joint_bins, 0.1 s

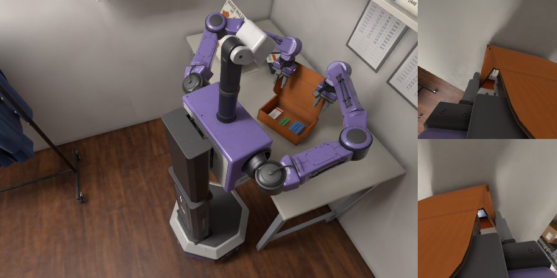R joints 107 18 82 76 -39 -110 80, 553 -45 197, 1 0 -100, 22 -98 0, 34. L joints 124 42 63 102 -36 -99 100, 496 173 197, 1 0 -100, 29 -96 0, 34. Torso joints 700. Base. Camera -308 -458 1086, 30 48 -82, 86 -52 1

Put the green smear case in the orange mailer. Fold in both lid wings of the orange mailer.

129 129 129 135 119 136 131 92 127 126 130 131 120 131 134 92 128 128 128 128
